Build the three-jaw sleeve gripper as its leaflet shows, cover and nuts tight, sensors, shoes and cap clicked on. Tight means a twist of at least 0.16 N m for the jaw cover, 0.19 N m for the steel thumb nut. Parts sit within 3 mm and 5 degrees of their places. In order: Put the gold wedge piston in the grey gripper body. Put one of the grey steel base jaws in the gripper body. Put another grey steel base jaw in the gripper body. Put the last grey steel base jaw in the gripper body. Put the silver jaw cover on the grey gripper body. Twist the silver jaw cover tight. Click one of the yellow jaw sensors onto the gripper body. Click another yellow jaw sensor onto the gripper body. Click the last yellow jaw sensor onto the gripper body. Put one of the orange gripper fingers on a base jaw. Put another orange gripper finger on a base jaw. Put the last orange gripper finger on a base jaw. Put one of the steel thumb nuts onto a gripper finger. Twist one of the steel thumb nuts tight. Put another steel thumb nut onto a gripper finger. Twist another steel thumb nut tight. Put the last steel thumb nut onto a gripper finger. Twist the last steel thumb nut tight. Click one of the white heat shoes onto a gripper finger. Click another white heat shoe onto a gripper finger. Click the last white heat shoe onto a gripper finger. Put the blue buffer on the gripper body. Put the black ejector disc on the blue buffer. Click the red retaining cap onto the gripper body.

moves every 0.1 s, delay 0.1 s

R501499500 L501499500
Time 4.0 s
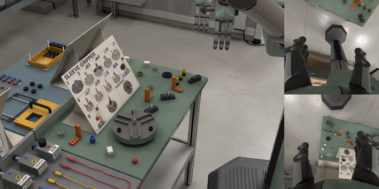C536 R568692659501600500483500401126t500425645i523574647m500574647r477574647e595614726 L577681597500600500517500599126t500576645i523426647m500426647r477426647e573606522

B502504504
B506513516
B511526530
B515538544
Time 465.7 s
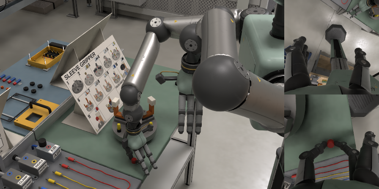C536 R490776518502600496572496430017t500479645i523589640m500513646r477589640e514661575 L530671462500600500507499600126t500576645i523426647m500426647r477426647e533596388

R500473505i500496502r500497501
R500458509e500472512
R500451512500501500500i500495503r500496502
R502450514i500495502r500495502
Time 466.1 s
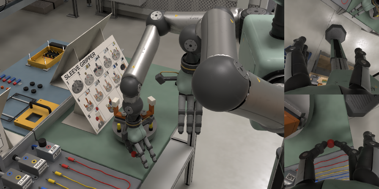C536 R490765519502600496572496430016t500479645i523586642m500513646r477584642e514654579 L530671462500600501507499600126t500576645i523426647m500426647r477426647e533596388

R502451514
R502452514i500497501r500496502
R501451515501500499500i500497501r500497501
R501455520e512470517
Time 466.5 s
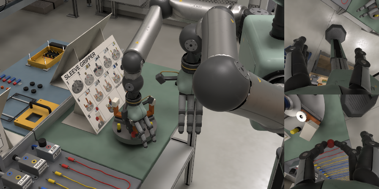C536 R490744525502600496571496430016t500479645i523581644m500513646r477579644e518641588 L530671463500600501507499600126t500576645i523426647m500426647r477426647e533596388

R501471536500501499500
R501488554
R500501562500501499500
R500508559501501499500
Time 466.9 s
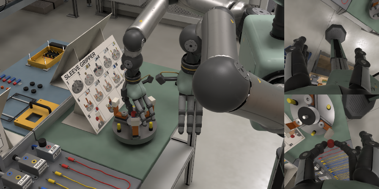C536 R490731537502600497571496429016t500479645i523578644m500513646r477577645e526633600 L530671462500600501507499600126t500576645i523426647m500426647r477426647e533596388

R500513546501501500500
R500515530e511506513
R501513513e503504504
R501508502
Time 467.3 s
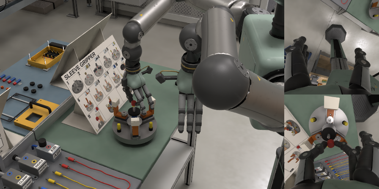C536 R489737561503600496570495428016t500479645i523578645m500513646r477577645e535635611 L530671463500600500507500600126t500576645i523426647m500426647r477426647e533596388

R501504499
hold
hold
hold
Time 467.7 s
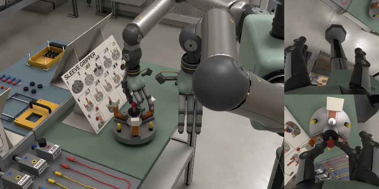C536 R489739562503600497570496428016t500479645i523578645m500513646r477577645e535636611 L530671463500600500507500600126t500576645i523426647m500426647r477426647e533596388

hold
hold
hold
R501502499
R501505499499500499500
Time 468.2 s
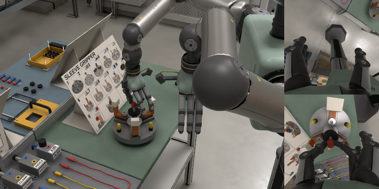C536 R489739562503600497570496428016t500479645i523578645m500513646r477577645e535636611 L530671463500600500507500600126t500576645i523426647m500426647r477426647e533596388

R501506499
R501505500500500500500
R501504500
R501503499
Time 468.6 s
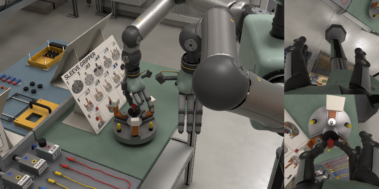C536 R489742562504600496570495428016t500479645i523578645m500513646r477577645e534638611 L530671463500600500507500600126t500576645i523426647m500426647r477426647e533596388

R501502499
hold
hold
hold
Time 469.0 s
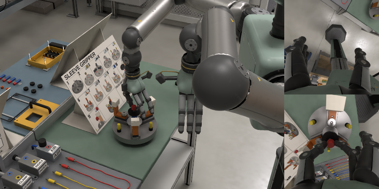C536 R489743562504600496570495428016t500479645i523578645m500513646r477577645e534638610 L530671463500600500507500600126t500576645i523426647m500426647r477426647e533596388

hold
Rt500511496i500501500m500485494r500502499
R501500499t500519492i500502499m500475487r500504499
R501501499t500523490i500501500m500468482r500503499
R501502499r500500501
R501503499i500499501r500498501
